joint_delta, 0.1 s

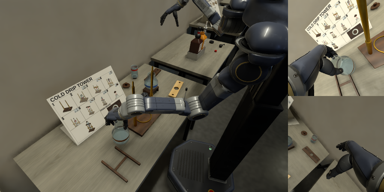R joints 86 70 -50 85 72 -90 -14, 434 -531 395, 0 0 -100, 100 0 0, 96, tips 15 -12 123, 21 106 124, 4 106 125, -13 107 122, -28 104 102. L joints -19 27 48 90 8 -84 -50, 528 264 164, 1 1 -100, -94 34 0, 46, tips 18 -17 127, 21 -78 126, 3 -78 127, -12 -93 122, -27 -91 108. Torso joints 677. Base. Camera 279 718 794, 20 -72 -66, -96 -27 0

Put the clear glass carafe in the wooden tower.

R500499500501500500500500 L417404510612538483578485t500481497i500509499m501510498r500500500l499497499 B500500500
